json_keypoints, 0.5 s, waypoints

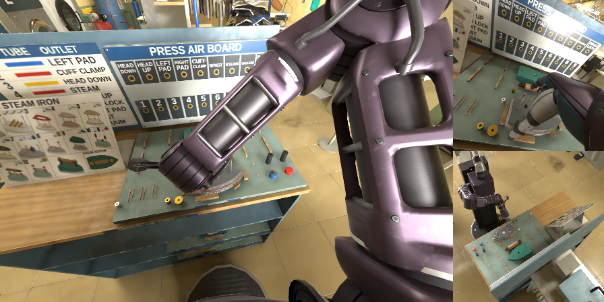R 388 84 188, 12 31 -94, 98 -18 7, 60, tips 13 -11 103, 12 89 104, 5 36 63, -8 34 55, -18 33 50. Base. Head -6 47. Camera 129 -7 519, 68 -7 -73, -10 -99 0
{"arm": {"points": [373.3, 46.5, 300.9, 348.5, 91.1, 185.1, 427.4, 76.6, 190.5], "thumb": [13.2, -10.6, 103.2], "index": [12.2, 88.6, 103.6], "middle": [5.1, 36.1, 62.5], "ring": [-8.0, 33.5, 55.3], "little": [-17.9, 32.8, 50.2]}, "base": [0.0, 0.0, 0.000], "head": [-0.105, 0.821]}

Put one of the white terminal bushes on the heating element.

{"arm": {"points": [374.2, 42.2, 300.9, 349.6, 86.9, 185.1, 428.2, 72.4, 190.5], "thumb": [12.7, -9.8, 103.1], "index": [12.3, 88.6, 103.6], "middle": [5.1, 36.2, 62.2], "ring": [-8.1, 33.3, 54.4], "little": [-17.5, 32.6, 49.7]}, "base": [-13.3, 41.9, -0.001]}
